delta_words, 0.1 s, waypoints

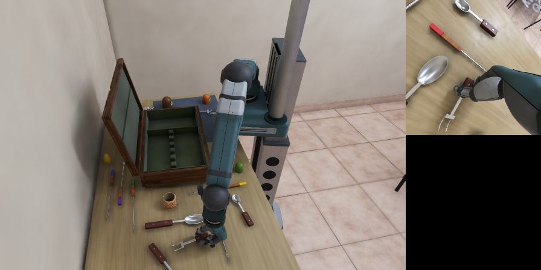R -3 821 449, -61 78 -14, 78 62 5, 0, tips 52 39 120, 20 47 120, 5 40 64. Base. Camera 842, 0 63 78, 100 0 0

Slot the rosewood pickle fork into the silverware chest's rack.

R up 41 away 1 tipaway 0t493506500i500495497m500500500
